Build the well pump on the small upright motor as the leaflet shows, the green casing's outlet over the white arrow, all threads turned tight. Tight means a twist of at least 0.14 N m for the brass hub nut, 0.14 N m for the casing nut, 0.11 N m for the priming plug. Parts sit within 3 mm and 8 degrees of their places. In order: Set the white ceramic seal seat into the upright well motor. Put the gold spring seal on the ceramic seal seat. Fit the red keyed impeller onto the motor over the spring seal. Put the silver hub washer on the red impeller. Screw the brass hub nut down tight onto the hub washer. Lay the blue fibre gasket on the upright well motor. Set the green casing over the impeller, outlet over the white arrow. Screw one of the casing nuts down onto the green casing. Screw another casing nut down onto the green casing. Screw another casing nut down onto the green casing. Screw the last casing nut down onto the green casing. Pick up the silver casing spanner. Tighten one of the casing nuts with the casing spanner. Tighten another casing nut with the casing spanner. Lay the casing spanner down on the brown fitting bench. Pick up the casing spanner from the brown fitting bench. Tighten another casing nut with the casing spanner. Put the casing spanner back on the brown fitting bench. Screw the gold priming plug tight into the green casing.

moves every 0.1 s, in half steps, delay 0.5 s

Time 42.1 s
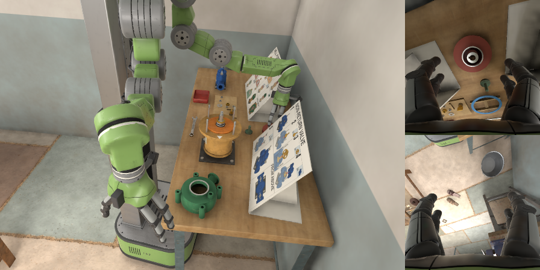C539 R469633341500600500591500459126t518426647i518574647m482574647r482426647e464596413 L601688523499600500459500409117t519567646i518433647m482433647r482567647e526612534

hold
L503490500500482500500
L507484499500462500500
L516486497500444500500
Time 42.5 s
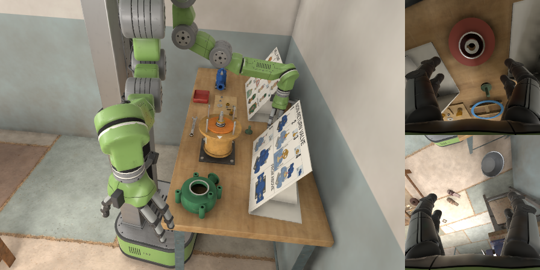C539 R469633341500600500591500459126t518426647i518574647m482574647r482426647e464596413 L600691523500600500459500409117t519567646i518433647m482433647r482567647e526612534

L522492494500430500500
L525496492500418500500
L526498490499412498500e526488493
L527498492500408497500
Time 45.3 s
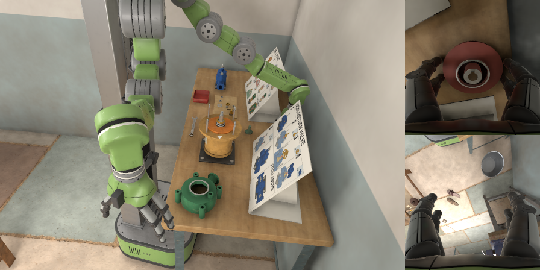C539 R469633341500600500591500459126t518426647i518574647m482574647r482426647e464597413 L617706517501600500589500454106t519561646i518439647m482439647r482562647e550606529

hold
Li500548492
hold
hold
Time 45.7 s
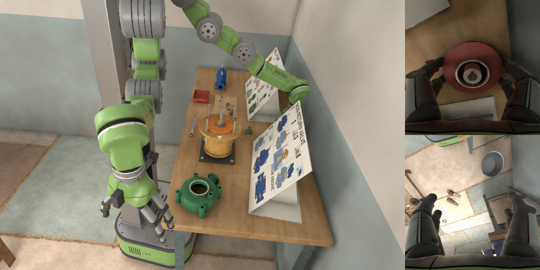C539 R469633341500600500591500459126t518426647i518574647m482574647r482426647e464597413 L617706517501600500589499453096t519557647i518445647m482444647r482556646e550606529

hold
hold
L498484501
L497464500499498498500
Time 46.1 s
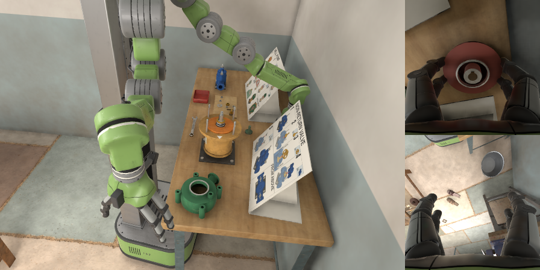C539 R469633341500600500591500459126t518426647i518574647m482574647r482426647e464597413 L617706517501600501589500453092t520555647i518447647m482445647r482555647e550605529

L500432500499490498500e467512508
L497406503500482500500e468508506
L497390503500472500500
L497384503498462501500
L498380501498454501500
L501380502500448500500
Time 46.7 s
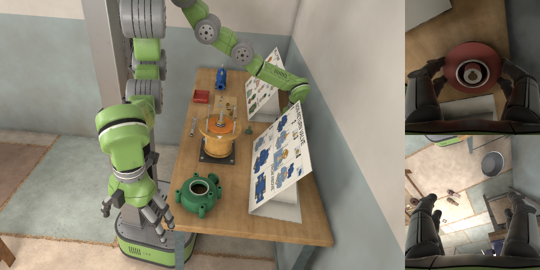C539 R469633341500600500591500459126t518426647i518574647m482574647r482426647e464597413 L617701517501600500589499455092t520556647i518447647m482446647r482555647e544608529

L501380502498444501500
L500380500500442503500
L496378495500438503500
L488384489498436501500
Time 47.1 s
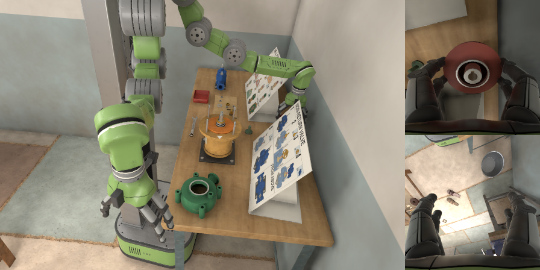C539 R469633341500600500591500459126t518426647i518574647m482574647r482426647e464597413 L616678518501600500597499477092t520556647i518447647m482446647r482555647e539607530

L472398468500436500500
L454422444500436503500
L438456426500436503500
L431486415498438501500
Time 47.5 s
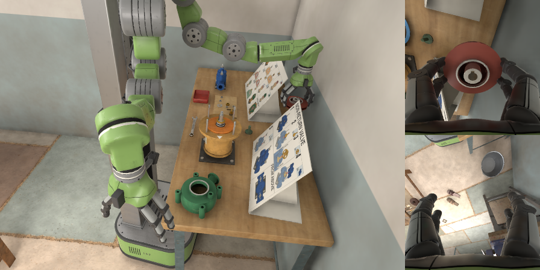C539 R469633341500600500591500459126t518426647i518574647m482574647r482426647e464597413 L616653517501600500598499519092t520556647i518447647m482446647r482555647e540600530

L428508412498440501500
L428514412498442501500
L431520415500448503500t498469498i501548492m501550492r501449492
L432524416500452503500i501548492m501550492r501449492
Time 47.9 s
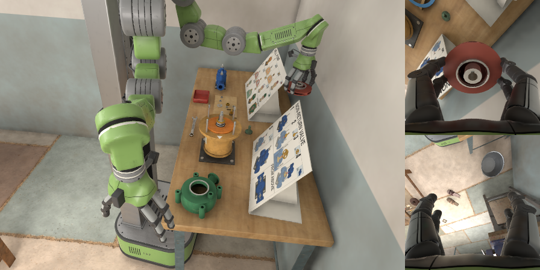C539 R469633341500600500591500459126t518426647i518574647m482574647r482426647e464597413 L609635508502600500577499563092t520556647i518447647m482446647r482555647e535596526

L434524422498460501500i501548492m501550492r501449492
L439520431497468500500i501547492m501549492r501449492
L454514447497478500500i501547492m501549491r501449491
L468508464498486501500i501547492m501549491r501449491
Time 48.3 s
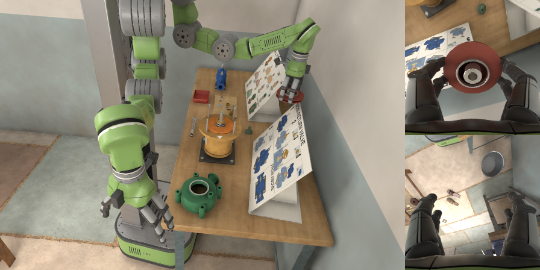C539 R469633341500600500591500459126t518426647i518574647m482574647r482426647e464597413 L594637489502600500543499590092t520556647i518447647m482446647r482555647e526603519

L484502485i501547492m501550492r501449492
Li501547492m501550492r501449492
Li501547492m501550492r501449492
Li501547492m501550491r501449491
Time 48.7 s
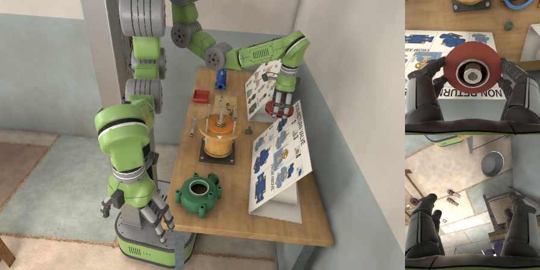C539 R469634341500600500591500459126t518426647i518574647m482574647r482426647e464597413 L580643472501600500515500599092t519556647i518447647m482446647r482555647e521609514

Li501547492m501549491r501449491
Li501547492m501549491r501449491
Li501547492m501549492r501449492 B497500500
Li501547492m501550492r501449492 B487501500
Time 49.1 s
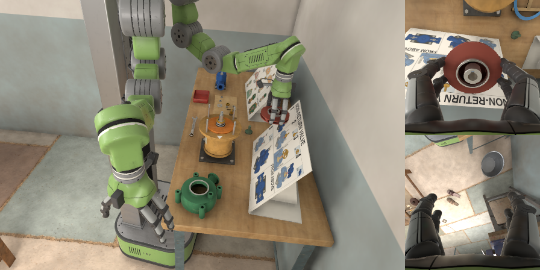C539 R469633341500600500591500459126t518426647i518574647m482574647r482426647e464597413 L578644469501600500511500599092t519556647i518447647m482446647r482555647e520610513

Li501548492m501550491r501449491 B474501500
Li501548492m501550491r501449491 B461502500
Li501547492m501550491r501449491 B450502500
Li501547492m501549492r501449492 B442503500
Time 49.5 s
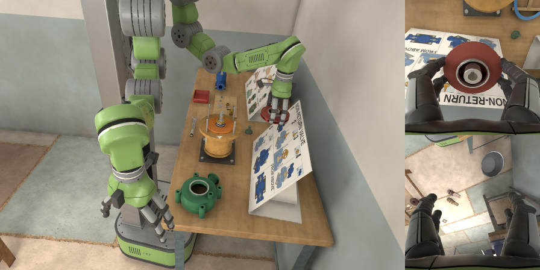C539 R469634341500600500591500459126t518426647i518574647m482574647r482426647e464597413 L578644469500600500511500599092t519556647i518447647m482446647r482555647e520610513

Li501548492m501550492r501449492 B439503500
Li501548492m501550491r501449491 B440503500
Lt499469498i501548492m501550491r501449491 B445502500
Li501548492m501550491r501449491 B453502500
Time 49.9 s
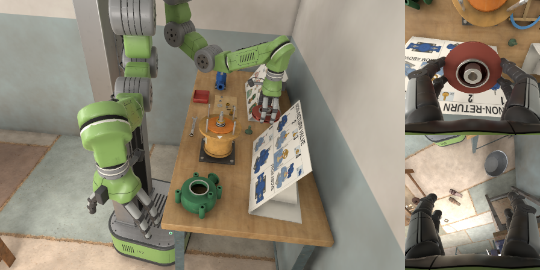C539 R454634345500600501591501459126t518426647i518574647m482574647r482426647e448597418 L563645473500600500511500599092t519556647i518447647m482446647r482555647e504610518

L507500499i502548492m502549492r501449492 B462501500
Li502548492m502549492r502449492 B474501500
Li502548492m502550491r502449491 B488501500
Li502548492m502550491r502449491
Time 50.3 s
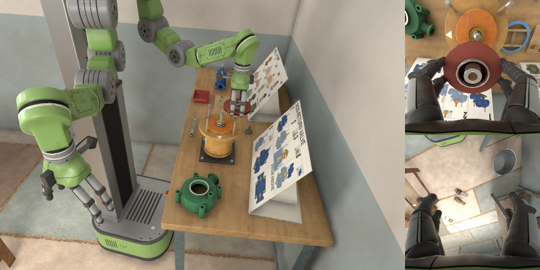C539 R427633353500600500591500459126t518426647i518574647m482574647r482426647e424597425 L536644481501600500511500599092t519556647i518447647m482446647r482555647e480610525

Li502548492m502550491r502449491
Li502548492m502550492r502449492
Li502548492m502550492r502449492
Li502548492m502550491r502449491
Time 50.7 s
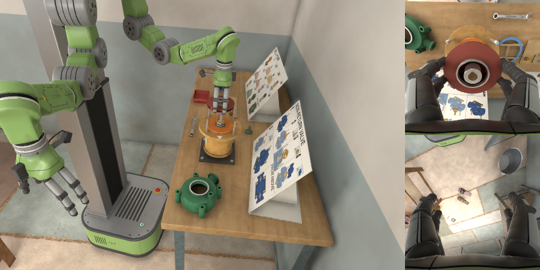C539 R416633356501600500591500459126t518426647i518574647m482574647r482426647e412597428 L524644484501600500511500599092t519556647i518447647m482446647r482555647e469610528

Li502548492m502550491r502449491
Li502548492m502550491r502449491
Li502548492m502550492r502449492
Li502548492m502550492r502449492
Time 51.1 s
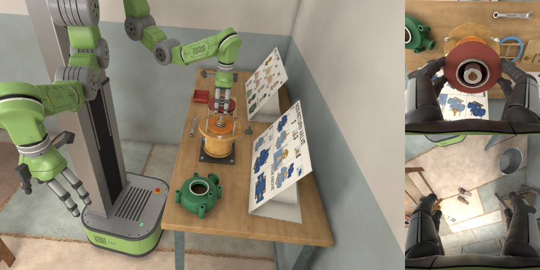C539 R418634356500600501591501459126t518426647i518574647m482574647r482426647e413597428 L527645484500600500511500599092t519556647i518447647m482446647r482555647e469610528

Li502548492m502550491r502449491
L504496502i502548492m502550491r502449491
L510498499i502548492m502550491r502449491
L508506501500498500500i502548492m502550492r502449492
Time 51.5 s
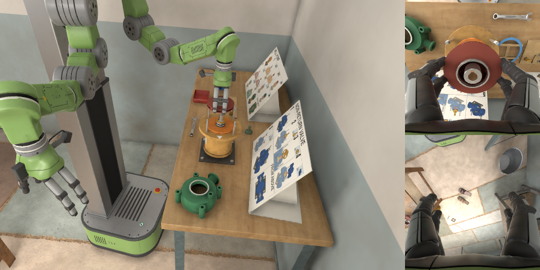C539 R417633356500600500591500459126t518426647i518574647m482574647r482426647e412597429 L525644484501600500511500599092t519556647i518447647m482446647r482555647e469610528

L504514502i502548492m502550492r502449492
L501510502i502548492m502550491r502449491e503506500
L500500503i502548492m502550491r502449491e502498499
Li502548492m502550491r502449491e502496499
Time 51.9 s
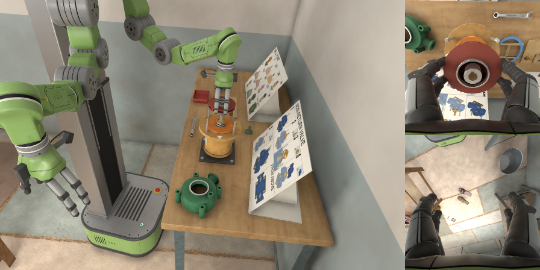C539 R417634356500600500591500459126t518426647i518574647m482574647r482426647e412597428 L528645484500600500512500599092t519556647i518447647m482446647r482555647e470610528

L497496503i502548492m502550491r502449491
Li502548492m502550491r502449491
Lt499470498i502548492m502550491r502449491
L494502502i502548492m502550491r502449491
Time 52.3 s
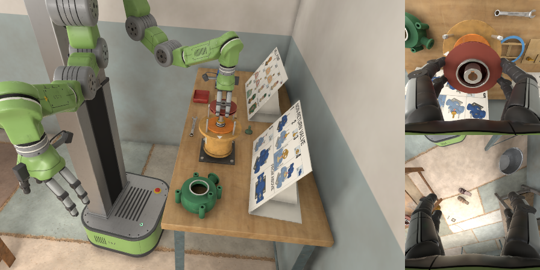C539 R417633356500600500591500459126t518426647i518574647m482574647r482426647e412597429 L529647484500600500511500599092t519556647i518447647m482446647r482555647e471611528

L491510502498502501500i502548492m502550491r502449491e496504501
L491514502i502548492m502550491r502449491e494504502
L496516501i502548492m502550491r502449491e496504501
L497520503i502548492m502550491r502449491e497508500
L497520503i502548492m502550491r502449491e497510503
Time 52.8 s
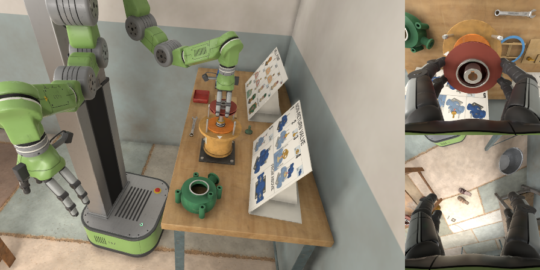C539 R417633356500600500591500459126t518426647i518574647m482574647r482426647e412597429 L528648484500600500511500599092t519556647i518447647m482446647r482555647e470612528

L497522503i502548492m502550491r502449491e495510504
L497526503i502547492m502549492r502448492
L497526503i502547492m502549492r502448492
L497520503i502547492m502549491r502448491
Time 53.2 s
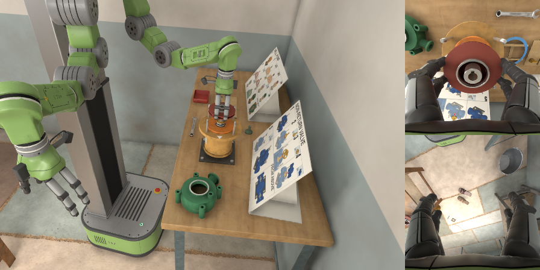C539 R417633356500600500591500459126t518426647i518574647m482574647r482426647e412597429 L527653483499600500511500599092t519556647i518447647m482446647r482555647e469613528

L497510503i502548492m502550491r502448491
Li502548492m502550491r502448491
Li502547492m502549491r502448491
Li502548492m502549491r502448491
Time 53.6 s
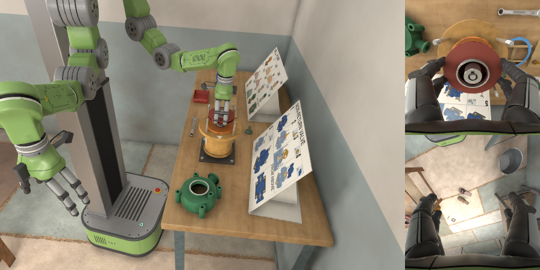C539 R417633356500600500591500459126t518426647i518574647m482574647r482426647e412597428 L527659483499600500511500599092t519556647i518447647m482446647r482555647e468616529

L497502503t499474499i502541495m502543495r502455495
Lt499489501i501518501m501518501r501481501
Lt500501500i500500501m500499500r500500501
Lt500501500i500499500m500499500r500501500
Lt500501500i500499500m500499500r500501500
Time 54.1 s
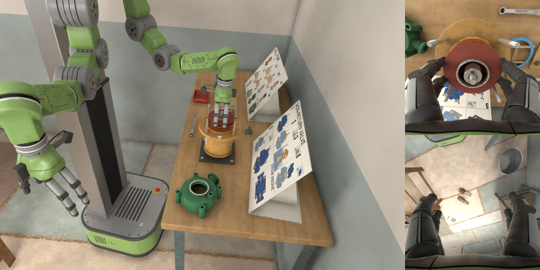C539 R417633356500600500591500459126t518426647i518574647m482574647r482426647e412597428 L527661483499600500511500599092t519556647i518447647m482446647r482555647e468617529

Lt500501500i500499500m500499500r500501500
L497500503t500504500i500496500m500496500r500503500
Lt500508499i500491500m500491500r500508500
Lt500506500r500508500
Lt500502500m500496500r500504500
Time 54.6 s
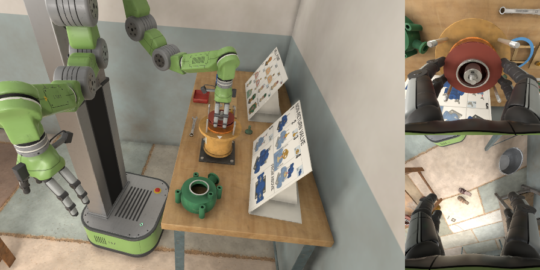C539 R417633356500600500591500459126t518426647i518574647m482574647r482426647e413597428 L527661483500600500511500599097t519558647i518445647m482443647r482558647e468617529

Lr500499500
hold
hold
Li500500499m500501499
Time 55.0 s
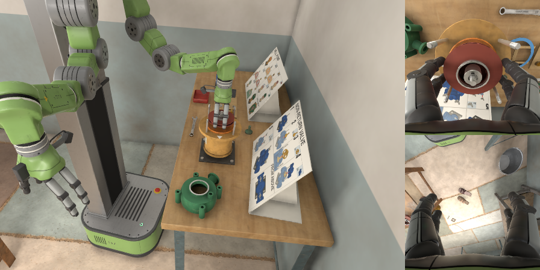C539 R417633356500600500591500459126t518426647i518574647m482574647r482426647e413597428 L527661483500600500511500599110t519564647i518439647m482437647r482564647e468617529

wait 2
L500484503
L500468503t500499499i500502500m500502500
L498450501500502500500t500493499i500508500m500508500r500494499
L498438504500506500500t500488499i500513500m500513500r500489499
L498442525500518500500t500489500i500513500m500513500r500489499
L501456555502530499500t500493500i500513500m500513500r500488500
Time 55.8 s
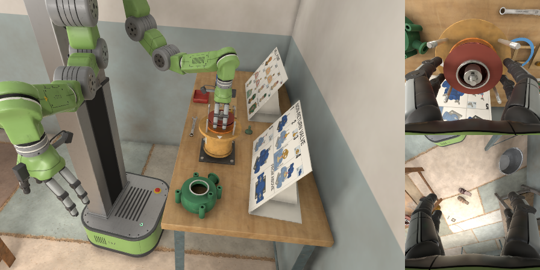C539 R417633356500600500591500459126t518426647i518574647m482574647r482426647e413597428 L527661483499600500511500599113t519565647i518436646m482436646r482564647e468617529

L502474578502540499500t500495501i500513495m500513495r500487497
L505490591500548500500t500495500i500513490m500513490r500487493
L506500595500554500500t500493500i500513485m500513485r500487487
L511506594500560500500t500492496i500511489m500511489r500488487
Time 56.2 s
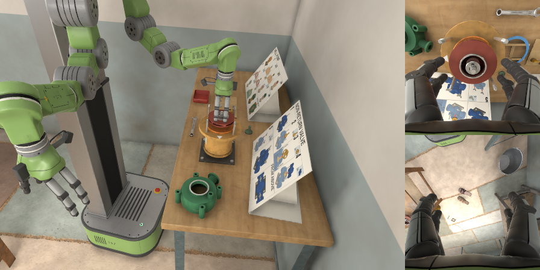C539 R417634356500600500591500459126t518426647i518574647m482574647r482426647e413597428 L527650484500600499515501599094t519556646i518445646m482446646r482556646e469611530

L520514589500564500500t500491492i500509494m500509494r500489492
L527522585500566497500t500491489i500503498m500503498r500496496
L527532583500568497500t500488488i500503499m500503499r500497499
L523542581499570498500t500490492r500497500
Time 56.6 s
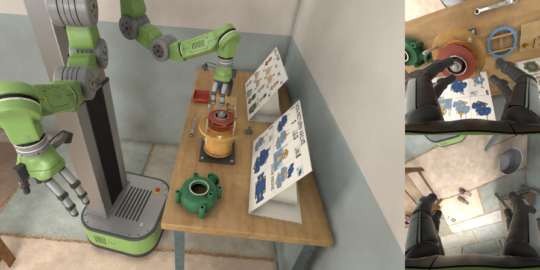C539 R417633356500600501591500459126t518426647i518574647m482574647r482426647e413597428 L528645501501600499546501589069t519548647i518463639m482463639r482540641e464608539

L519550579499570498500t500493497r500499500
L515556575499570498500t500499503i500511496m500510496r500490496
L512558572499570498500t500505502i500501500m500500501r500499500
L509558571499570498500t500499498i500498501m500498501
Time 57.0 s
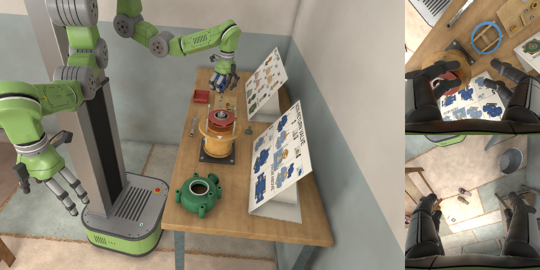C539 R417633356500600500591500459126t518426647i518574647m482574647r482426647e413597428 L533649520501600497582501557047t519536637i518472631m482473631r482529631e462609546

L507560571499568498500t500497497
L504560571499566498500
L502558570499562498500
L499558572499560498500
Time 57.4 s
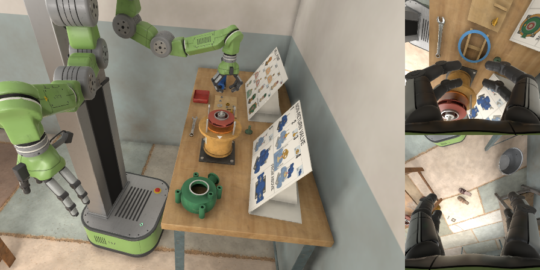C539 R417633356500600500591500459126t518426647i518574647m482574647r482426647e413597428 L537660536499600496600501507034t519528634i518478629m482478629r482523629e463611551

L495560571499558498500
L492560570500556497500
L487560567500550497500
L480556562500544500500
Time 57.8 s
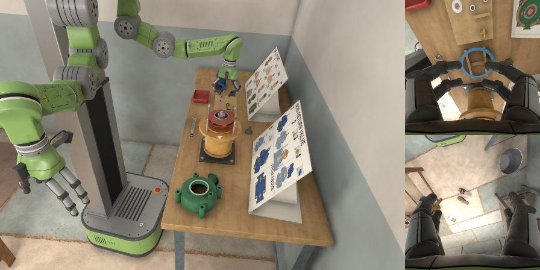C539 R417633356500600500591500459126t518426647i518574647m482574647r482426647e413597428 L539673552496600495590501457036t519527631i518474630m482474630r482525631e464613555

L474552552500534500500
L470546539502526499500
L476538527502516499500
L489530518502508499500
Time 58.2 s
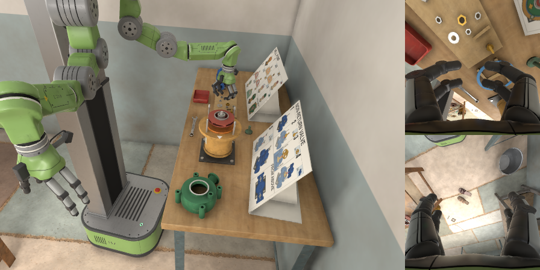C539 R417633356500600500591500459126t518426647i518574647m482574647r482426647e413597428 L538687567495600495564500423036t519527631i518474630m482474630r482526631e465615560

L497518508
hold
L498500501500500500500
hold
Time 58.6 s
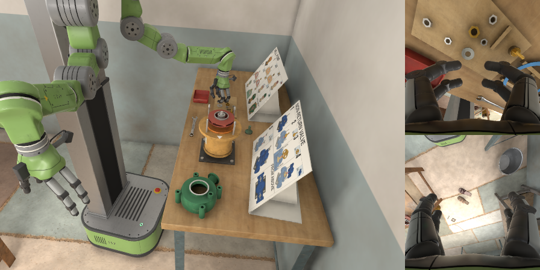C539 R417633356500600500591500459126t518426647i518574647m482574647r482426647e413597428 L532698577493600497543500410036t519527631i518474630m482474630r482526631e463617562

L498500501
L500512500
L502528499
L503532497
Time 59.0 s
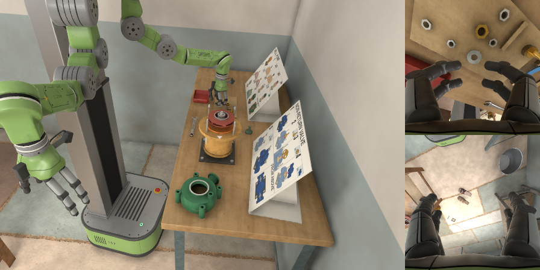C539 R417633356500600500591500459126t518426647i518574647m482574647r482426647e413597428 L532701578494600497541500409036t519527631i518474630m482474630r482526631e464618562

L502526499t500496500i500502500m500501500r500498500
L498514501t500491500i500507500m500507500r500493500
Lt500488500i500512500m500512500r500489500
Lt500500499i500502499m500502499r500498499
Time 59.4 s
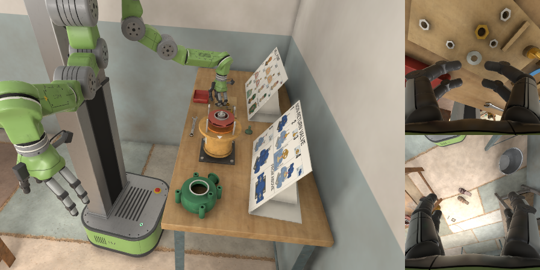C539 R417633356500600500591500459126t518426647i518574647m482574647r482426647e413597428 L532705578493600497541500409036t519527631i518474630m482474630r482526631e465619562

Lt500500499i500503498m500503498r500497498
Lt500499498m500500498
Lt500497499i500504499m500503499r500497498
Lr500497499
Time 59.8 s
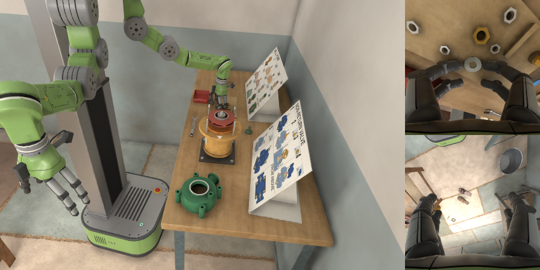C539 R417633356500600500591500459126t518426647i518574647m482574647r482426647e413597428 L533708578494600497541500409024t519519631i518479630m482480631r482520631e466619563

Lt500497500m500502500
Li500505499
Lt500496500m500501500
L498502501
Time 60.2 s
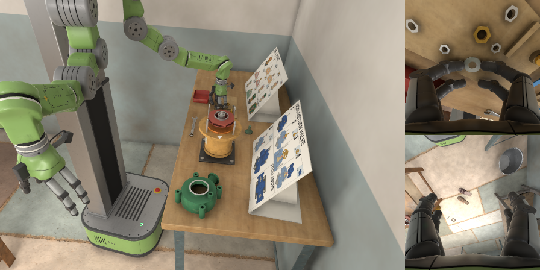C539 R417633356500600500591500459126t518426647i518574647m482574647r482426647e413597428 L532708578494600497541500409024t519520629i518479629m482482629r482517628e466619562

hold
L498500501
L498498501
L498496501
L498492501
L498486501
L497474497
L498462491
L514450477
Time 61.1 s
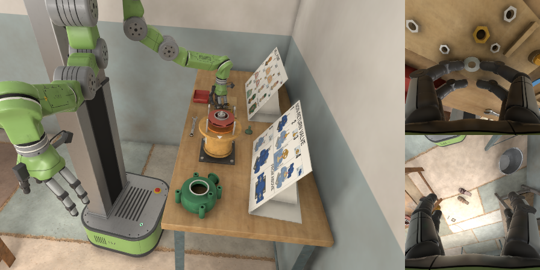C539 R417633356500600500591500459126t518426647i518574647m482574647r482426647e413597428 L532708578494600497541500409023t519519631i518479630m482484628r482515628e466619562

L533442458
L533434437
L521428421t500496498i500507498m500502500r500498500
L509426413
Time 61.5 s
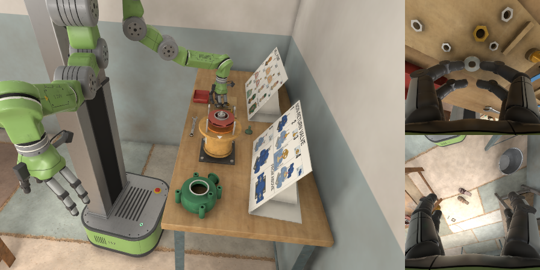C539 R417633356500600500591500459126t518426647i518574647m482574647r482426647e413597428 L532703577494600497541500409023t519519631i518479630m482484628r482515628e464618562

L500428409t500498499i500504499m500502500r500498500
L493428410t500501501i500499502m500499502r500502502
L490428410i500499501r500501502
L488430410t500499500i500503500m500503500r500497500
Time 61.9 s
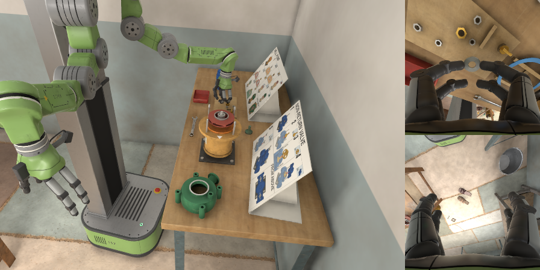C539 R417633356500600500591500459126t518426647i518574647m482574647r482426647e413597428 L538690566494600497541500409019t519517630i518481630m482484628r482515628e466614558

L488444428t500500501i500500501m500500501r500501501
L492472467t500497499i500503499m500503499r500498499
Lt500499501i500499501m500499501r500501501
hold
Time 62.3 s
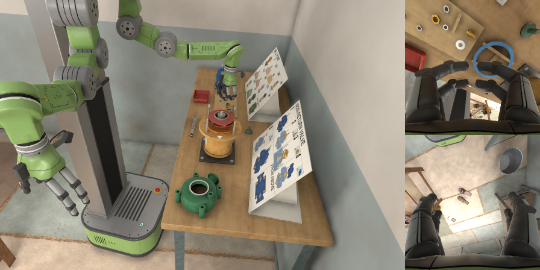C539 R417633356500600500591500459126t518426647i518574647m482574647r482426647e413597428 L538674546494600498541500409013t519515630i518485629m482485629r482514629e465610552

L498500504500500500500t500502501i500497501m500497501r500502501
L498512513500502500500t500507500i500492500m500492500r500508500
L500530527499506498500t500512501i500488500m500488500r500512500
L504552544499510498500
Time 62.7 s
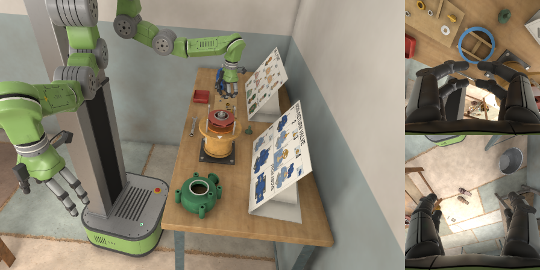C539 R417634356500600500591500459126t518426647i518574647m482574647r482426647e413597428 L537665534494600498541500409011t519514630i518487630m482487630r482513629e465608549

L509570559500516500500
L508582570500520500500
L506588577500524500500t500500499
L495584573499522498500
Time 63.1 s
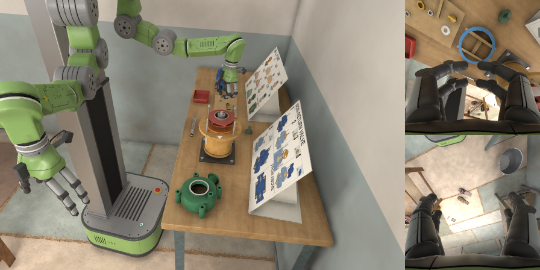C539 R417633356500600500591500459126t518426647i518574647m482574647r482426647e413597428 L537667536494600498540500408020t519518631i518482630m482482631r482518630e464609550

L482578564500518497500
L477564547500512497500
L484550530502506499500
L492530515502502499500
